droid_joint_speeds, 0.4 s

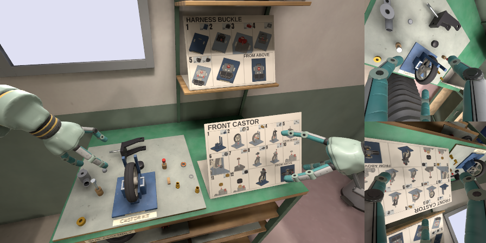R joints 22 59 9 120 -121 106 93, 446 -322 238, 44 56 -70, -11 81 58, 142, tips 0 -82 147, 71 41 147, -71 41 147. L joints 65 72 -47 123 -121 105 8, 434 310 229, 28 -28 -92, 94 -11 32, 102, tips 0 60 151, 51 -29 151, -51 -29 151. Torso joints 424. Base. Camera 112 5 614, 80 5 -59, 6 -100 0

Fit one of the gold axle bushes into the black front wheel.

[0.00, 0.00, 0.00, 0.00, 0.00, 0.00, 0.00, 0.00, 0.000, 0.000, 0.000, 0.000, 0.000, 0.000, 0.000, 0.000, 0.000, 0.00, 0.00, 0.00, 0.00, 0.00, 0.00, 0.00, 0.00, 0.000, 0.015, -0.004, 0.011, -0.005, -0.003, -0.013, -0.006, -0.005, 0.000, 0.000, 0.000, 0.000]
